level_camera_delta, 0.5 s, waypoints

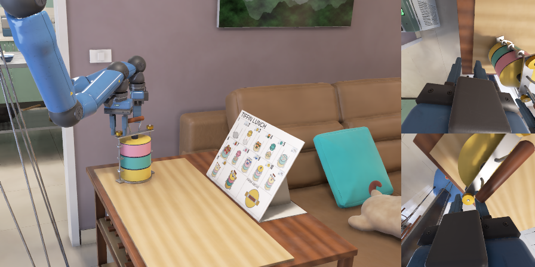R -286 526 1623, 0 100 0, 100 0 -6, 32. L -248 535 1839, -1 100 0, 22 0 -97, 32. Base. Camera 1539, 1 31 95, 100 -3 0

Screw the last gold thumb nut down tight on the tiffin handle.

R500500500499554499487 L500500500 B500500500
